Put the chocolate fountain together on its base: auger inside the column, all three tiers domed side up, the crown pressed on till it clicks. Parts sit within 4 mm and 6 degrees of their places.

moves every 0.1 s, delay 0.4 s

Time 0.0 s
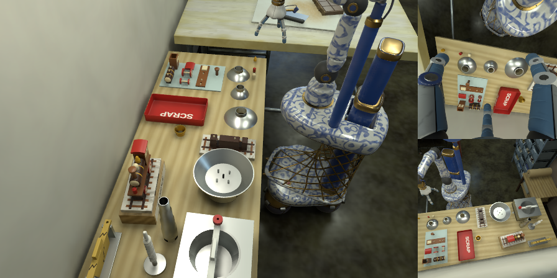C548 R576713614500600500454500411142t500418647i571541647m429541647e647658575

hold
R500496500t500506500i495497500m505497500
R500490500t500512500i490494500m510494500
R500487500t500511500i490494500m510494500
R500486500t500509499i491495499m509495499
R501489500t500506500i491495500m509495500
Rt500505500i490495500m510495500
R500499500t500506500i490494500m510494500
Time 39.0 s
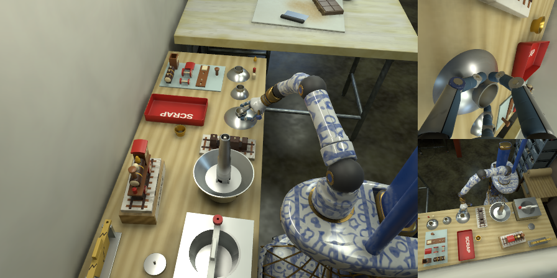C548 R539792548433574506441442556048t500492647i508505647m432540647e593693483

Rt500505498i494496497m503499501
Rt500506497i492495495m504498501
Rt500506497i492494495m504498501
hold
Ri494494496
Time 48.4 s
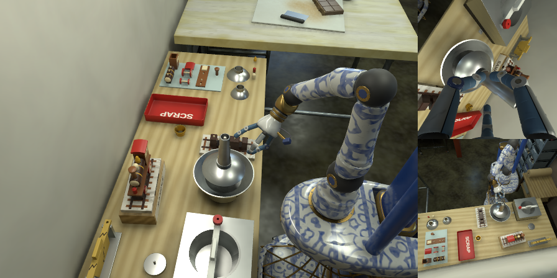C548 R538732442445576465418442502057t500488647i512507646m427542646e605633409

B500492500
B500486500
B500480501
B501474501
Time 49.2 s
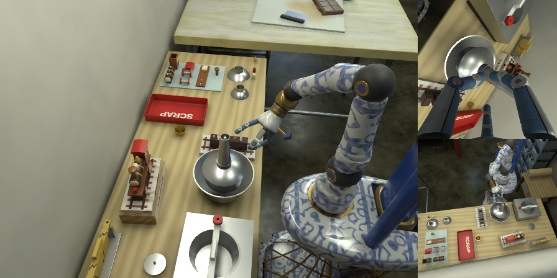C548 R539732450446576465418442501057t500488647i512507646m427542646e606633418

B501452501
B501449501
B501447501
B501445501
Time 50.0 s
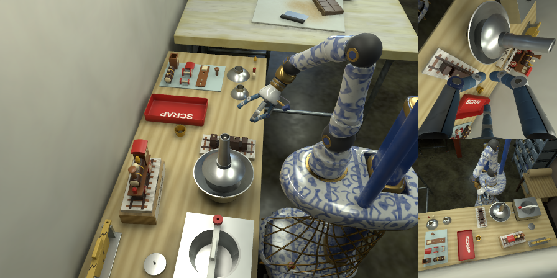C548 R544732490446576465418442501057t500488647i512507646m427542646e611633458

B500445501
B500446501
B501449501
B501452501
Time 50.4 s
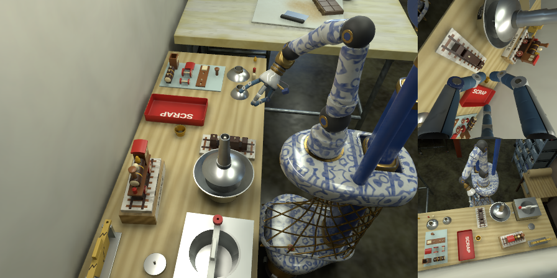C548 R546732514446576464418442501057t500488647i512507646m427542646e614633482

B501456501
B501460501
B501464501
B500469501
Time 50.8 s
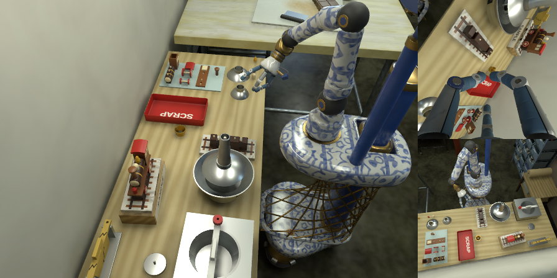C548 R549732536446576464418442501057t500488647i512507646m427542646e616633505

B500474501
B500479500
B500485500
B500491500
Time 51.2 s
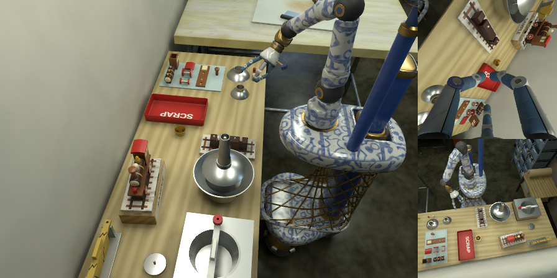C548 R551732552446576464418442500057t500488647i512507646m427542646e618633521

hold
hold
R500500500t500498500i503502500m505497501
R499502506501501499500t500476500i520511500m541477501
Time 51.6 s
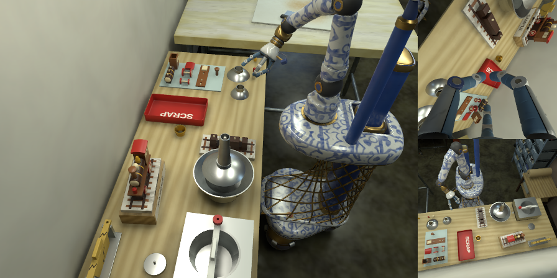C548 R552732559446576464418442500057t500488647i512507646m427542646e619633528

R498505513501502498500t500470500i524514500m536480500
R496509523502504496500t500472499i523513500m523487497
R495513534504506493500t500486499
R493517545505508491500m499501499
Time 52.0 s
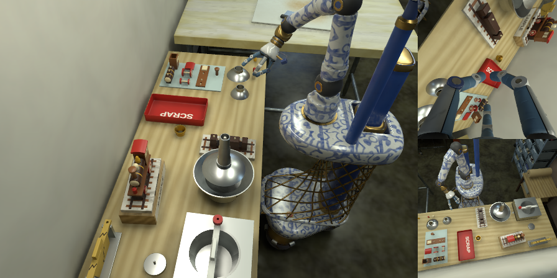C548 R552732560446577465418443500056t500482647i516509646m438535649e619633528

R491519552506510490500
R491520555506511489500i501501500
R491521555505511489500
R491522555505510489500
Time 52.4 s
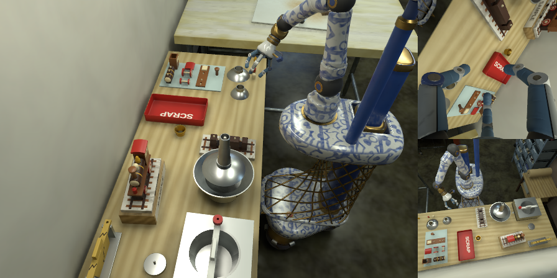C548 R549738574451583472413450505072t500455646i538522646m461522646e614634538

R491522555505510489500
R491522555505511489500
R491522555504511488500
R490523555504510488500
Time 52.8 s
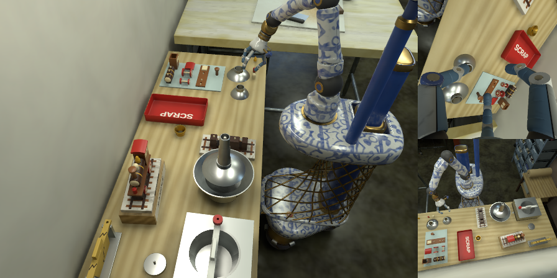C548 R546748598462591485408464515074t500455646i539522646m461523646e605641553

R490525555504510488500
R491528553503510488500
R491530550503510489500
R493531540502509490500
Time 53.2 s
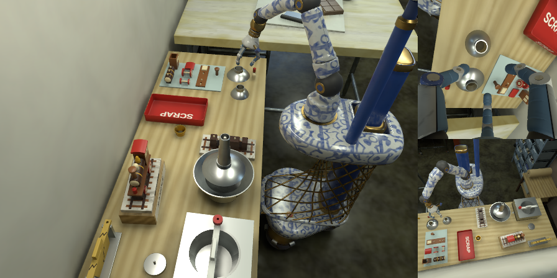C548 R542758622477597494406480527074t500455646i539522646m461523646e591653566

R495530530502508491500
R496523518502505494500
R498514509501503497500
R500507504
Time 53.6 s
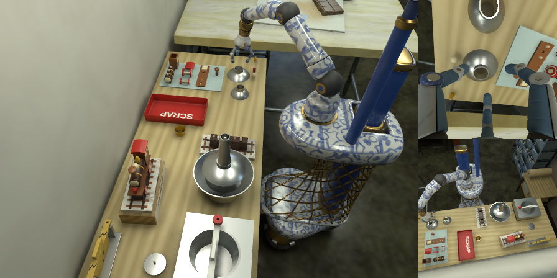C548 R539770643494600498408495540074t500455646i539522646m461523646e578674579

R500503502
R500501501
hold
R500500500
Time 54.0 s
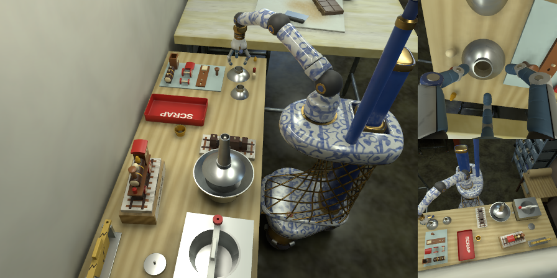C548 R538778648500600500411500545074t500455646i539522646m461523646e575684582

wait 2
R504501500t500502500i498499500m502499500
R508504501i497498500m503498500
R507513502t500508499i490494498m510494498
R504521502t500501500i499499500m501499500
R501524501500500499500t500508499i491495499m508495499
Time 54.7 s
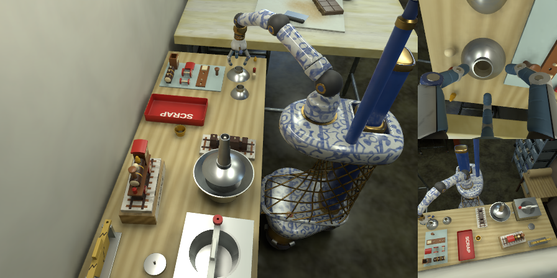C548 R538778648499600500411499545074t500455646i539522646m461523646e575684582

R500522500t500498501i503502501m497502501
R500517499
R501512500i505503501
R501507500
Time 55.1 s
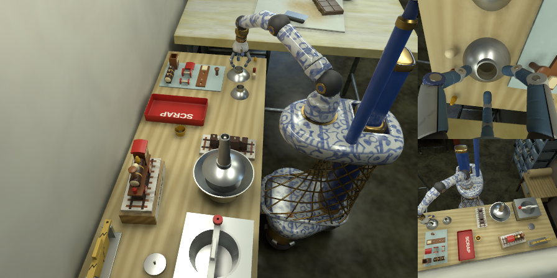C548 R540785649500600500411500545062t500460646i533519646m466519646e575688584

hold
hold
hold
hold
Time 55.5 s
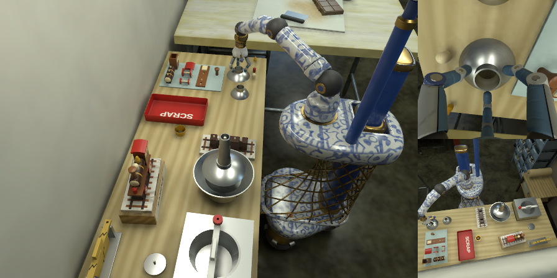C548 R541792649500600500411500545066t500459647i535520647m465521646e574692585

hold
Rt500505500i496497500m504498500
hold
Rt500505500i495497500m504498500
Rt500505500i495498500m504497500
Rt500505500i495498500m504497500
Rt500505500i495497500
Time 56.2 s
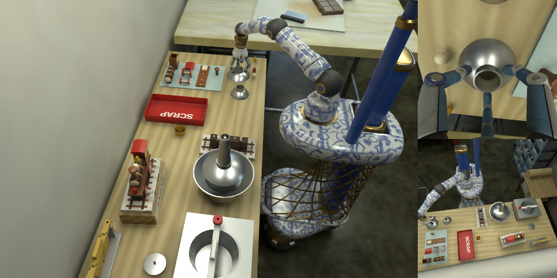C548 R540792649500600500411500545060t500462647i533519647m467520646e574691585

Rt500505500i495497500m504498501
Rt500501500i500500499
Rt500502499i498498499m501499500
Rt500514495i482490493m515491494
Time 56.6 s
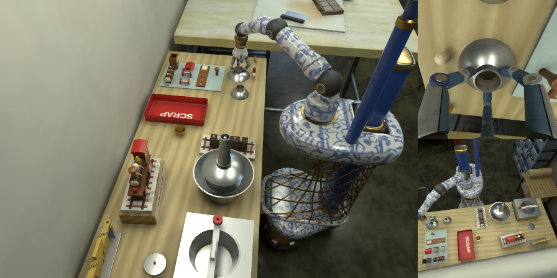C548 R540792649500600500411500545050t500467647i529517647m471517646e574691585

Rt500526489i468481483m529483484
Rt500533484i461477474m538478475
R500495500t500532484
R500488500
R500475496m537480476
R499461491
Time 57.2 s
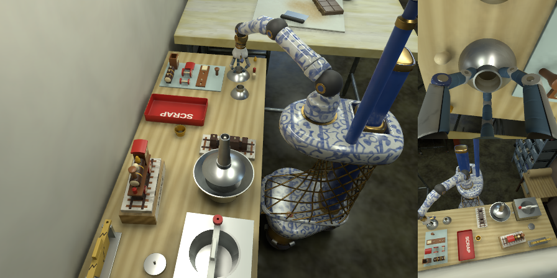C548 R540792649500600500411500545045t500470646i526516646m473515646e574691585

R498452481
R499451468500499500500
R499455457500498500500
R498460450499498500500
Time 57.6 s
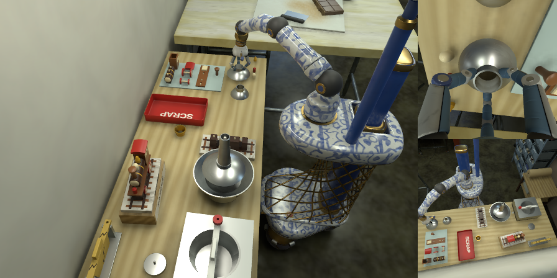C548 R540784648500600500411500545044t500471646i526517646m473515646e575684582

R497466446499497499500
R497470444499496499500i463475475
R498473443499495499500
R498475441499495500500
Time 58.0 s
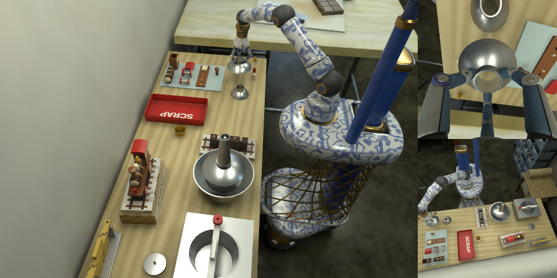C548 R540764633499600501410499543044t500471646i526517646m473516646e578663568

R497476441499495500500
R497477441499494499500
R497478441499494499500
R497478440499495499500
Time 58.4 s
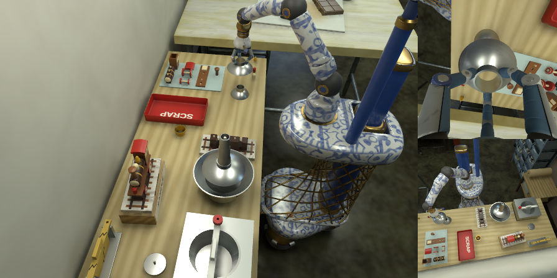C548 R539752609500600501407499537044t500471646i527516646m474516646e585648551

R498477441499495499500
R498478441499494500500
R497478440499494500500
R497478441499494499500
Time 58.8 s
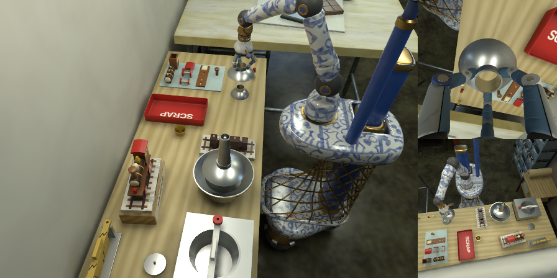C548 R538742584499600501404499530044t500471646i527516646m474516646e595639536

R497478441499494499500
R497478441499495500500
R497478439499495500500
R497478439499494499500
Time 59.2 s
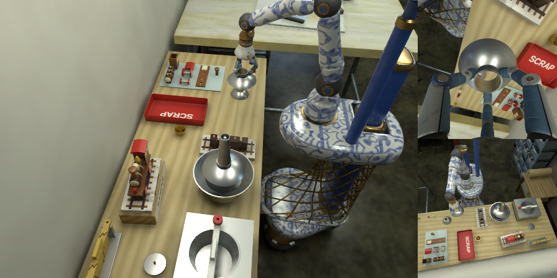C548 R537732558499600501402499522044t500471646i527516646m474516646e606634527

R496478441499494499500
R496478441499494500500
R496478440499495500500
R496478439499495500500
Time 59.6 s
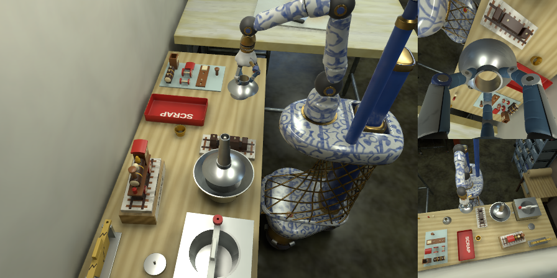C548 R536723532500600501401500514044t500471646i527516646m474516646e613633522

R494480440499494500500
R493481441499494500500
R491483443499495500500
R488486447499495500500
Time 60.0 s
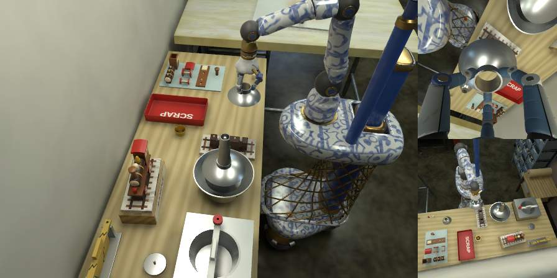C548 R535714506500600500400500505044t500471646i527516646m474516646e613633519

R488490457499496500500
R491495473499497500500
R495498487
R497498494
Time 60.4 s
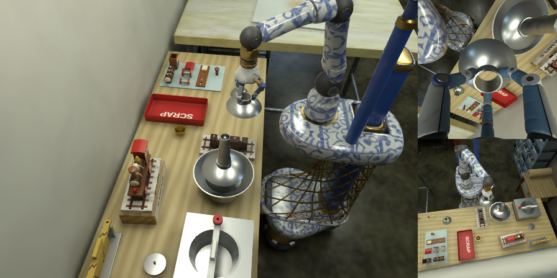C548 R532706481500600500400500497044t500471646i527516646m474516646e604635515

hold
R500499499
hold
hold
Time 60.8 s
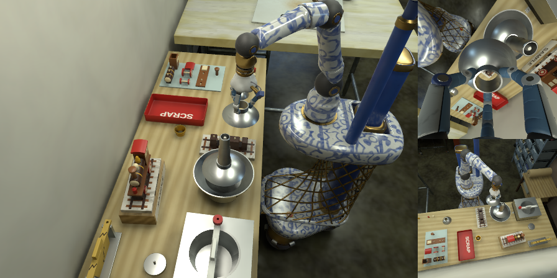C548 R529704471500600500400500494044t500471646i527516646m474516646e599636512

hold
hold
hold
hold
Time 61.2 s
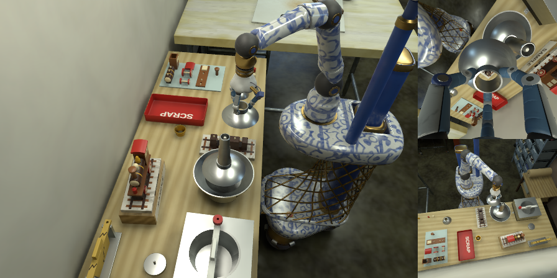C548 R528704470500600499400500494044t500471646i527516646m474516646e599636512

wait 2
R495500494
R489500485m536478476
R479502470
R472503459
R472504459
R477507466
R487513480
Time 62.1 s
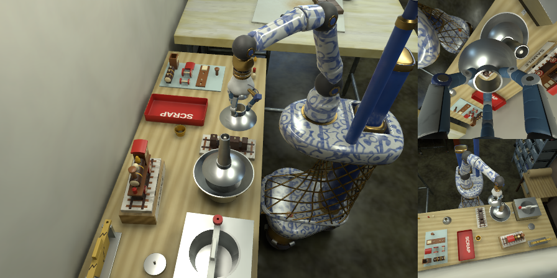C548 R524704463500600500400500493044t500470646i527516646m474515646e591639509

R494521491
R498529498
R500534500
R500537501
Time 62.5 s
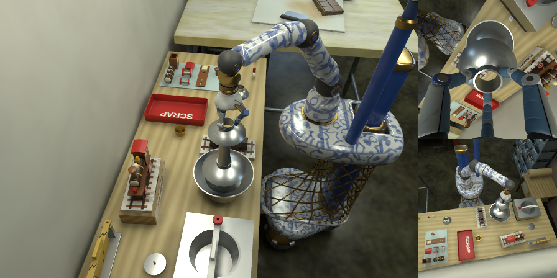C548 R514708449500600500400500493044t500470646i527516646m474515646e578649499

R501537501
R501534501
R500530501
R500525501
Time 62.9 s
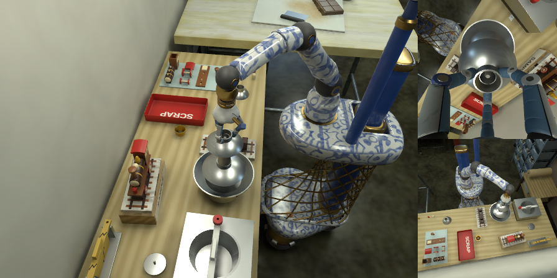C548 R514723448500600500400500493044t500470646i527516646m474515646e577650499

R500521501
R500516501
R500511500
R500505501
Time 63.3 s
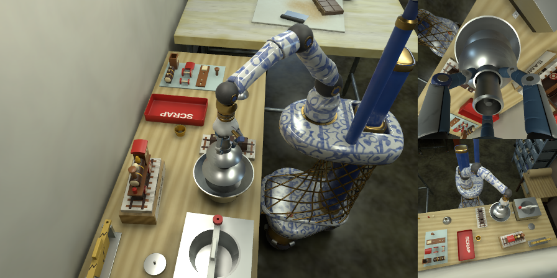C548 R514736448500600499400500493044t500470646i527516646m474515646e575651499

R500501501
hold
hold
R500501501t500528487i466477478m533481479
